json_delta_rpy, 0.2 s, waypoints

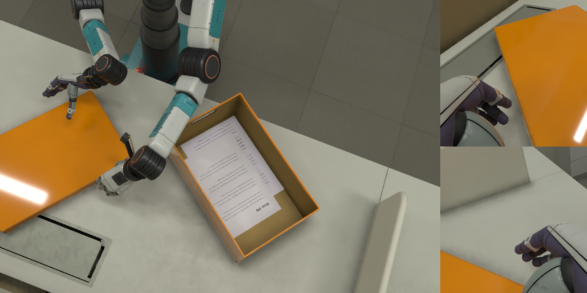R 540 -105 841, 77 -20 -61, -39 -90 -19, 93, tips 15 -10 122, 21 103 119, 4 105 123, -13 106 120, -28 101 99. L 669 135 824, -36 -25 -90, -83 52 19, 91, tips 15 10 122, 19 -104 119, 4 -88 123, -12 -96 122, -28 -98 100. Camera 996 452 2278, -34 -3 -94, -35 93 9

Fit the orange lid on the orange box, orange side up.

{"right": {"position": {"x": -0.4, "y": -0.3, "z": 0.0}, "thumb": {"thumb_x": 0.1, "thumb_y": 0.1, "thumb_z": 0.0}, "index": {"index_x": 0.0, "index_y": 0.1, "index_z": -0.1}, "middle": {"middle_x": 0.1, "middle_y": 0.0, "middle_z": -0.1}, "ring": {"ring_x": 0.1, "ring_y": 0.1, "ring_z": 0.3}, "little": {"little_x": -0.1, "little_y": 0.0, "little_z": 0.1}}, "left": {"position": {"x": -0.4, "y": -0.6, "z": 0.0}, "grip": 0.73, "thumb": {"thumb_x": 0.1, "thumb_y": 0.3, "thumb_z": 0.0}, "index": {"index_x": -3.7, "index_y": 0.0, "index_z": 0.1}, "middle": {"middle_x": 1.4, "middle_y": 48.4, "middle_z": -29.7}, "ring": {"ring_x": 2.6, "ring_y": 59.8, "ring_z": -31.3}, "little": {"little_x": 8.5, "little_y": 59.3, "little_z": -15.1}}}
